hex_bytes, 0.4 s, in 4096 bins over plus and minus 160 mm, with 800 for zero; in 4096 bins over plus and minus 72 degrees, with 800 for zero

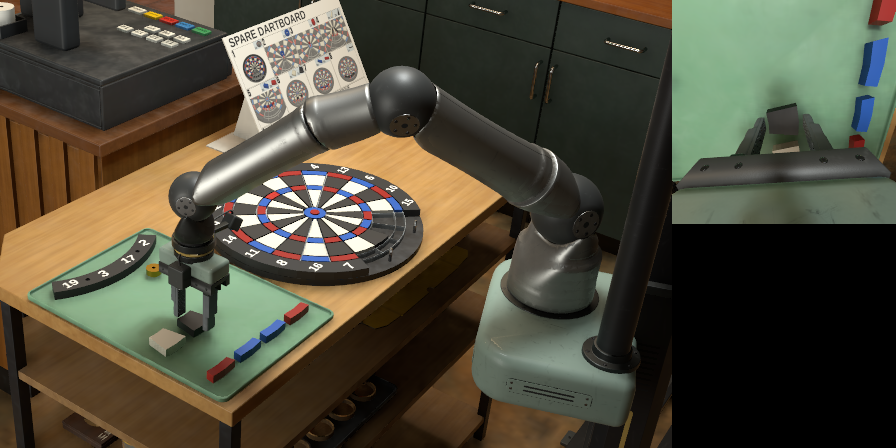R -164 1000 1396, 0 100 0, 82 0 -57, 52. Base. Camera 1029, 3 50 86, 100 -7 0

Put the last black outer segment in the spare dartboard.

800800800800800800E34800800800
